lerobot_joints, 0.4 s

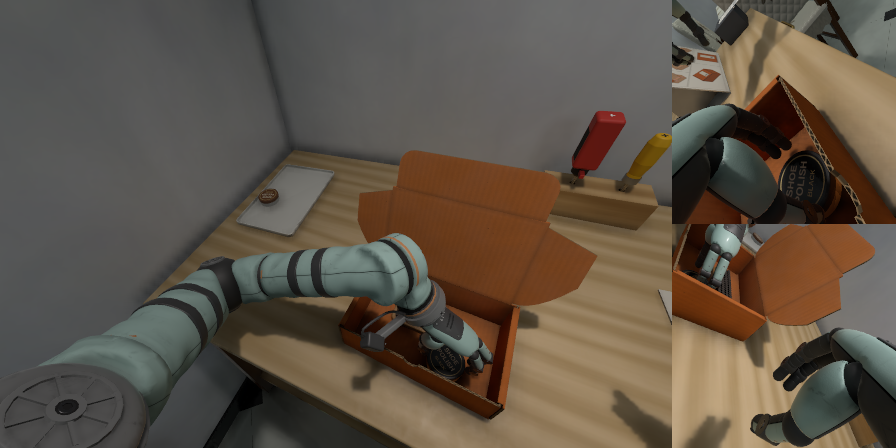R joints 28 90 -17 131 106 -47 4, 437 -226 128, 9 15 -98, 57 80 17, 35, tips 13 16 104, 17 63 106, 3 63 105. L joints 53 41 -45 124 91 -87 17, 393 22 43, 0 0 -100, -10 100 0, 55, tips 12 -5 105, 18 -71 105, 4 -73 105. Torso joints 153. Base. Head 30 33. Camera 200 44 516, 57 42 -71, 49 -87 -13
{"right_j1.pos": 28.1, "right_j2.pos": 90.0, "right_j3.pos": -16.8, "right_j4.pos": 131.1, "right_j5.pos": 105.6, "right_j6.pos": -46.7, "right_j7.pos": 4.1, "right_grip.pos": 43, "right_thumb_x.pos": 12.8, "right_thumb_y.pos": 15.6, "right_thumb_z.pos": 104.3, "right_index_x.pos": 17.5, "right_index_y.pos": 62.8, "right_index_z.pos": 105.5, "right_middle_x.pos": 3.3, "right_middle_y.pos": 62.6, "right_middle_z.pos": 105.2, "left_j1.pos": 53.2, "left_j2.pos": 40.8, "left_j3.pos": -45.0, "left_j4.pos": 123.8, "left_j5.pos": 90.6, "left_j6.pos": -86.5, "left_j7.pos": 17.3, "left_grip.pos": 68, "left_thumb_x.pos": 12.5, "left_thumb_y.pos": -4.8, "left_thumb_z.pos": 104.6, "left_index_x.pos": 17.9, "left_index_y.pos": -71.2, "left_index_z.pos": 105.3, "left_middle_x.pos": 3.6, "left_middle_y.pos": -72.8, "left_middle_z.pos": 105.3, "t1.pos": 152.8, "forward.pos": 0.0, "left.pos": 0.0, "turn_left.pos": 0.0, "pan.pos": 30.1, "tilt.pos": 32.9}

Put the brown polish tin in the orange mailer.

{"right_j1.pos": 28.2, "right_j2.pos": 90.0, "right_j3.pos": -16.9, "right_j4.pos": 131.2, "right_j5.pos": 105.4, "right_j6.pos": -46.7, "right_j7.pos": 4.3, "right_grip.pos": 43, "right_thumb_x.pos": 12.8, "right_thumb_y.pos": 15.6, "right_thumb_z.pos": 104.3, "right_index_x.pos": 17.5, "right_index_y.pos": 62.7, "right_index_z.pos": 105.5, "right_middle_x.pos": 3.2, "right_middle_y.pos": 62.3, "right_middle_z.pos": 105.3, "left_j1.pos": 57.9, "left_j2.pos": 51.5, "left_j3.pos": -36.9, "left_j4.pos": 127.9, "left_j5.pos": 104.2, "left_j6.pos": -88.8, "left_j7.pos": 21.1, "left_grip.pos": 91, "left_thumb_x.pos": 12.4, "left_thumb_y.pos": 3.7, "left_thumb_z.pos": 104.6, "left_index_x.pos": 17.9, "left_index_y.pos": -82.1, "left_index_z.pos": 105.3, "left_middle_x.pos": 3.6, "left_middle_y.pos": -81.8, "left_middle_z.pos": 105.4, "t1.pos": 153.1, "forward.pos": 0.1, "left.pos": -0.2, "turn_left.pos": 0.0, "pan.pos": 30.0, "tilt.pos": 32.9}
